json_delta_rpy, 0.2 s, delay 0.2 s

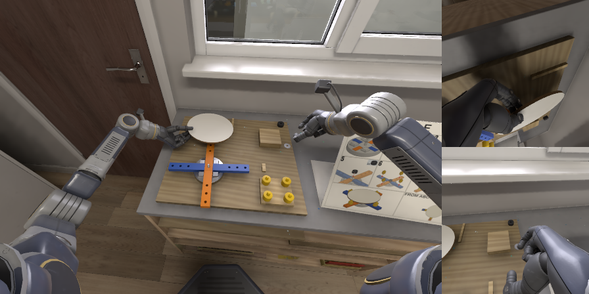R 513 -243 202, 17 49 -86, 84 -53 -13, 27, tips 16 18 107, 16 76 108, 6 44 74, -10 40 66, -21 39 60. L 638 129 90, 34 -94 5, -1 5 100, 0, tips 16 -40 124, 24 -55 125, 7 -55 125, -10 -43 56, -22 -42 51. Base. Head 0 50. Camera 111 0 604, 65 0 -76, 0 -100 0

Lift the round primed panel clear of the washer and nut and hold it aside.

{"right": {"position": {"x": 19.4, "y": -11.8, "z": -30.4}, "rotation": {"roll": -5.5, "pitch": 2.6, "yaw": -2.7}, "grip": 0.23, "thumb": {"thumb_x": -0.1, "thumb_y": 0.6, "thumb_z": 0.0}, "index": {"index_x": -0.7, "index_y": 1.1, "index_z": -0.2}, "middle": {"middle_x": 0.0, "middle_y": 0.0, "middle_z": -0.2}}}
